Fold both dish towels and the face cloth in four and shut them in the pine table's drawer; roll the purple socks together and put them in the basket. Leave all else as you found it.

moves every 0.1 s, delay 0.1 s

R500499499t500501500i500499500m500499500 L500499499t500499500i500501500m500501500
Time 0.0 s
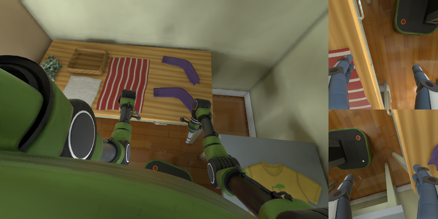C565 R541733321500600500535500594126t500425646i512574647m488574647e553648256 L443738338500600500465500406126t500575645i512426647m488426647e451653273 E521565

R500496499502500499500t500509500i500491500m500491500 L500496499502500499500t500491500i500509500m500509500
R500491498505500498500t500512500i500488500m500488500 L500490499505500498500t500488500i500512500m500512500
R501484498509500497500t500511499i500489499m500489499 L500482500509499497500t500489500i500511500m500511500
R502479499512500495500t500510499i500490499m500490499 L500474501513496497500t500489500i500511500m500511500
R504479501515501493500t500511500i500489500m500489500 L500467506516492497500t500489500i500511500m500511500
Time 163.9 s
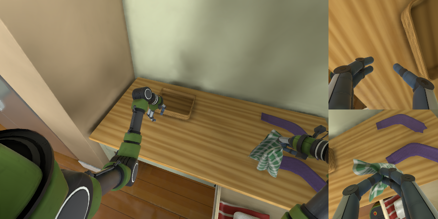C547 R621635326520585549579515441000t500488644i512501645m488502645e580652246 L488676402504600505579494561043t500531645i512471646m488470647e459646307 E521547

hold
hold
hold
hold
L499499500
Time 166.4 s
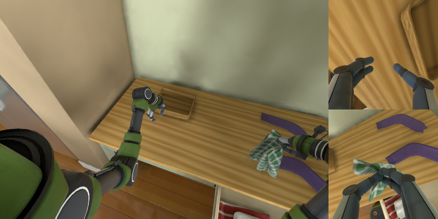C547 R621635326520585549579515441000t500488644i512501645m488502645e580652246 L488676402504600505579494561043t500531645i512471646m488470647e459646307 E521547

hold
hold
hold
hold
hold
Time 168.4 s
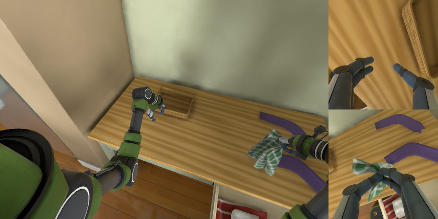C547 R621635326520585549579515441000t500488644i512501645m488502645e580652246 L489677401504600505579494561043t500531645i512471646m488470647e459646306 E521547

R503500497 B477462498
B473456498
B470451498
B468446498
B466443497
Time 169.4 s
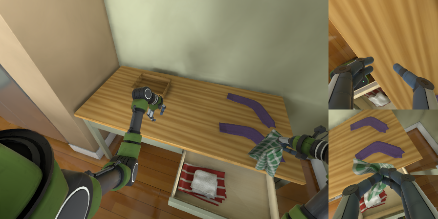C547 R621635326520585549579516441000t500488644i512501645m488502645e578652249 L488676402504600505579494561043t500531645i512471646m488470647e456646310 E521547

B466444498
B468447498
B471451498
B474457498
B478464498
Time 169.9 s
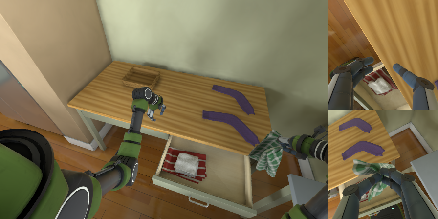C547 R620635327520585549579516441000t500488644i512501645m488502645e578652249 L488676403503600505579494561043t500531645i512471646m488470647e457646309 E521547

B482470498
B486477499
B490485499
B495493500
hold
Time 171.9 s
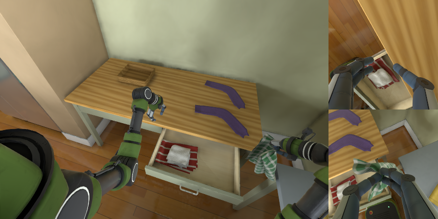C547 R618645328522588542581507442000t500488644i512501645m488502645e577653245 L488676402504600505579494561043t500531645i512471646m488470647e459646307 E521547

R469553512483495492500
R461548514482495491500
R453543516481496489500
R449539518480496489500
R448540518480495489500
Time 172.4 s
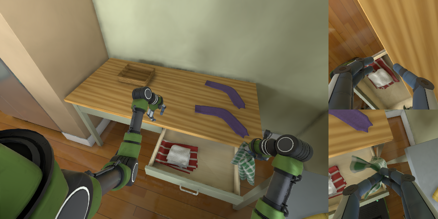C547 R603667334532593520584482449000t500488644i512501645m488502645e568655246 L488676402503600505579494561043t500531645i512471646m488470647e459646307 E521547

R450542517479495490500
R451545516480495492500
R451546516482496493500
R451547516485496494500
R451548516487497494500
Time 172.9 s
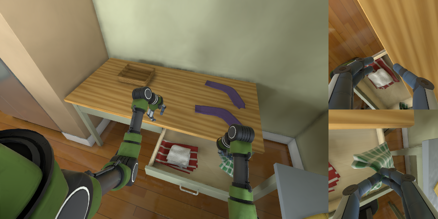C547 R582687341544589494583457465000t500488644i512501645m488502645e560653254 L488676402504600505579494561043t500531645i512471646m488470647e459646307 E521547

R452549515491498495500
R452549515494499495500
R453548515497500496500
R454546514499501496500
R456543513501501496500
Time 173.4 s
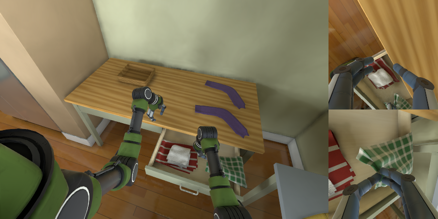C547 R562708348552584484579446472000t500488644i512501645m488502645e553648264 L488676402504600505579494561043t500531645i512471646m488470647e459646306 E521547

R459539512503501496500
R465533510505501497500
R472526508506501497500
R480518505506501498500
R487511503
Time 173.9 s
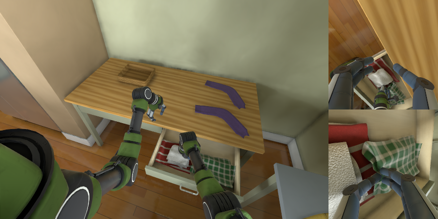C547 R546723353557581487575442468000t500488644i512501645m488502645e545642273 L488676402504600505579494561043t500531645i512471646m488470647e459646306 E521547

R493506501
R497502500501500500500
hold
hold
hold
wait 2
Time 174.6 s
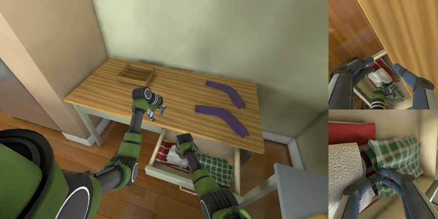C547 R543726354557581489574442466000t500488644i512501645m488502645e543641274 L488676402504600505579494561043t500531645i512471646m488470647e459646306 E521547

R501499499
R500498499t500525486i500481489m500482490
R499497500t500514493i500494495m500494495
R497497500t500497499i500512500m500512500
R496497500t500488502i500521502m500520502
R496496500t500485503i500521502m500520502
R495493501t500488502i500513501m500512501
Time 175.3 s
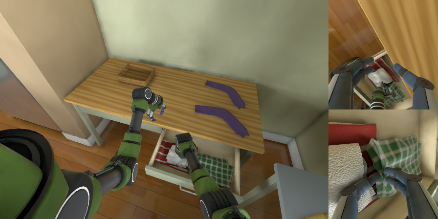C547 R542725354557581489574442466016t500482644i512515646m488516646e542641274 L488676402504600505579494561043t500531645i512471646m488470647e459646306 E521547

R493488502t500492501i500505500
R491481502m500501500
R490473502t500499500
R491465501t500503500i500499500
R493458500
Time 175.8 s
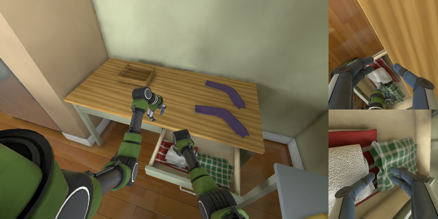C547 R539718355557581489574443466034t500473646i512524647m488523646e541641274 L488676402504600505579494561043t500531645i512471646m488470647e459646306 E521547

R497454497501500500500
R502454492502499501500 L500498499
R507456482503498503500 L500497499
R513459471506496506500 L501496499
R519463459508493508500 L501495499
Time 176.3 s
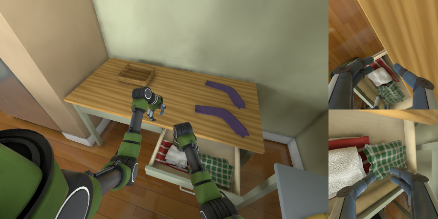C547 R539699352555583492576446466031t500476646i512523647m488524646e542645268 L488676402504600505579494561043t500531645i512471646m488470647e459646306 E521547

R523469448511491509500 L501495498
R527477441512490510500 L500494498
R528487437514490511500 L500494499
R528498437514489511500 L500494499
R528509437514489510500 L501494499
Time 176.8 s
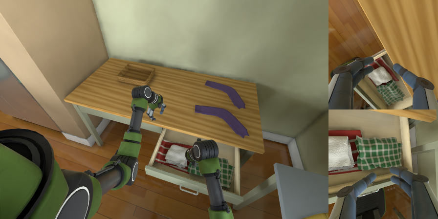C547 R548688330542590515588464469031t500476646i512523647m488524646e552657239 L488674402504600505579494561043t500531645i512471646m488470647e459646307 E521547

R527520439514490509500 L501494499
R525528442514491508500 L500494499
R523535446514491507500 L500495499
R521542452514492506500 L500495500
R517549461513493504500 L500496500
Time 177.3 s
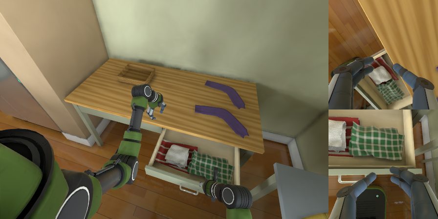C547 R559699307525589539596482478031t500476646i512523647m488524646e553656199 L488672402504600505579494561043t500531645i512471646m488470647e459646308 E521547

R513552472512495502500
R508552483511497500500
R505546491509498499500 L500499499
R503536496507499498500
R501523499
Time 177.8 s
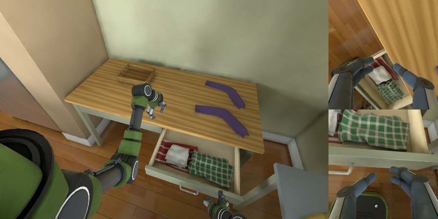C547 R563720297520582554598488481031t500476646i512523647m488524646e543651185 L488671403504600505579494561043t500531645i512471646m488470647e459645309 E521547

R500512499502500499500
hold
hold
hold
R501499503
R503499508501500500500
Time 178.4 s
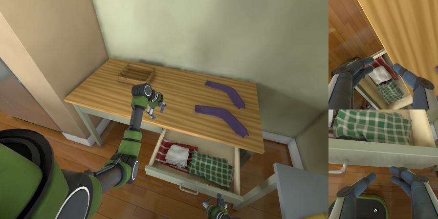C547 R563724297521580556597487481031t500476646i512523647m488524646e542651185 L488671403504600505579494561043t500531645i512471646m488470647e459645309 E521547

R506499517502500499500
R509500526503500499500
R513500538505499499500
R517500550508499498500i500501500
R519500558510499498500
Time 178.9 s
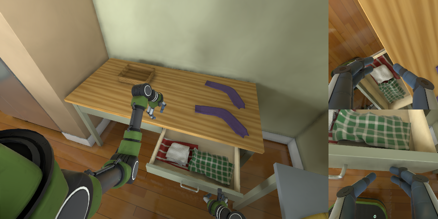C547 R566725306522578559597487481030t500476646i512522646m488524646e545653191 L488671403504600505579494561043t500531645i512471646m488470647e459645309 E521547

R520500561511499498500i500502501
R521499562511499497500
R521499561511500497500
R520499561511500497500
R520500561512500497500i500503501
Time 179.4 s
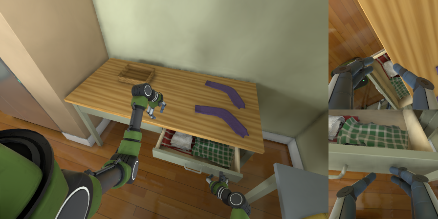C547 R575725331524567570597487480030t500476646i512522646m488524646e551658211 L488671403504600505579494561043t500531645i512471646m488470647e459645309 E521547

R520500561512500496500
R520500560512500496500
R519500556511500496500
R517499550510500496500i500504501
R514499542507500497500
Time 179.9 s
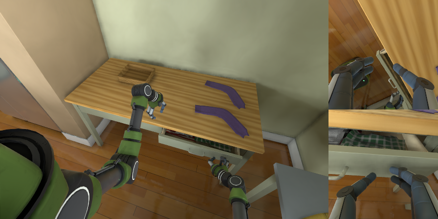C547 R583725357527553581596485477030t500476646i512522646m488524646e559658233 L488671402504600505579494561043t500531645i512471646m488470647e459645308 E521547

R512499534505500498500
R509499526503499499500
R507499520502499499500
R506500516
R505499513501500500500
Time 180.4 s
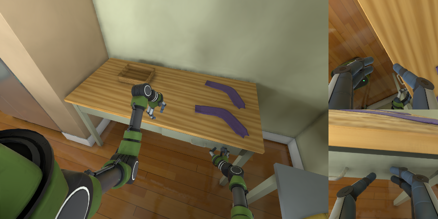C547 R588725372529545585596484476031t500476646i512523646m488524646e565654250 L488671402504600505579494561043t500531645i512471646m488470647e459645308 E521547

R504499509
R502500505i500500501
Ri500499500
R500500502i500499500
Ri500499500
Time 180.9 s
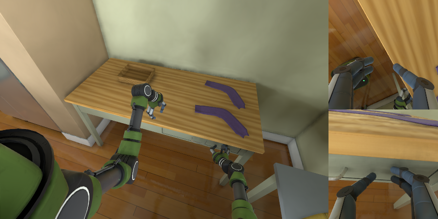C547 R590725376529544585596484476031t500476646i512524647m488524646e566652255 L488671402504600505579494561043t500531645i512471646m488470647e459645308 E521547

hold
hold
R498499497t500496500i500504501m500504500
R497499492t500494500i500506501m500505500
R494497484i500507501m500505500
R492495477i500504500
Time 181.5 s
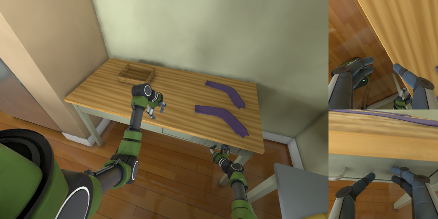C547 R589725375529544585596484476037t500472646i512526647m488526646e566652254 L488671402504600505579494561043t500531645i512471646m488470647e459645308 E521547

R492488475i500501500
R493480477
R495470483
R497462489
R498457494i500499500
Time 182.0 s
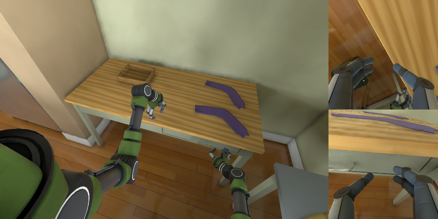C547 R587719367528544585596484476043t500470646i512530647m488529646e561657240 L488671402504600505579494561043t500531645i512471646m488470647e459645308 E521547

R499454497
R498454498
R497456498499501502500 L499499500500501500500
R493461499497502505500 L497501502500504500500
R488467500494504510500 L496502504500506500500
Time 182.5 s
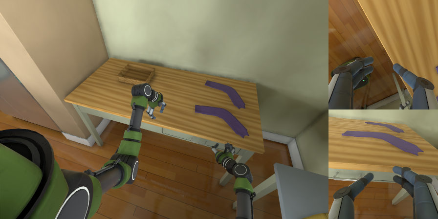C547 R586700365528545585596485476042t500470646i512529647m488529646e559658233 L488671402504600505579494561043t500531645i512471646m488470647e459645308 E521547

R482475503490506515500 L494504506500509501500
R477481504486509518500 L493504508500512501500
R473485505484511520500 L492505510500514501500
R471487505482513521500 L492506511499515501500
R470488505482514521500 L491506511499515501500
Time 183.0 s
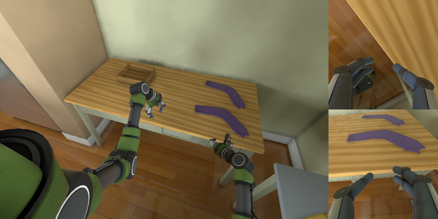C547 R578690366525563573595500467042t500470646i512529647m488529646e559658236 L486673405503600504587495549043t500531645i512471646m488470647e458643312 E521547

R471488506481515521500 L491506511499515501500
R471489506481516520500 L491505510500515500500
R471489506480517519500 L491506510500515500500
R471489505480517517500 L491506510500514501500
R471489505480518516500 L491506510499515501500
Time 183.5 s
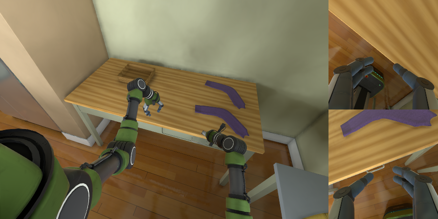C547 R565686368516587547582515445042t500470646i512529647m488529646e559655248 L482676410503600503596497528043t500531645i512471646m488470647e456638319 E521547

R471489505479519514500 L492505510499515501500
R471489506479519513500 L492505510499515500500
R473490505480518511500 L492505510500513500500
R477492504483516509500 L493505508500512501500
R483493503487512506500 L495503506500509501500
